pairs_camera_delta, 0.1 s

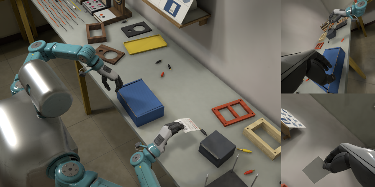R 165 145 1258, 78 -22 58, 20 -79 -58, 0, tips 16 43 124, 21 53 125, 5 52 125. L -139 -23 1480, 6 71 70, -98 -10 19, 23, tips 15 -28 124, 21 -66 126, 4 -66 125. Base. Camera 1969, -1 -70 -71

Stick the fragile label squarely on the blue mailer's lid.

R: position x=+0 y=+0 z=+0 thumb thumb_x=+2 thumb_y=+19 thumb_z=-9 index index_x=-1 index_y=-11 index_z=-5 middle middle_x=+0 middle_y=-7 middle_z=-4 | L: position x=+0 y=+0 z=+0 rotation rx=+0.0 ry=+0.0 rz=+0.0 grip=+1 thumb thumb_x=+0 thumb_y=+0 thumb_z=+0 index index_x=+0 index_y=+0 index_z=+0 middle middle_x=+0 middle_y=+0 middle_z=+0 | base forward=+14 left=+58 turn_left=-1.3
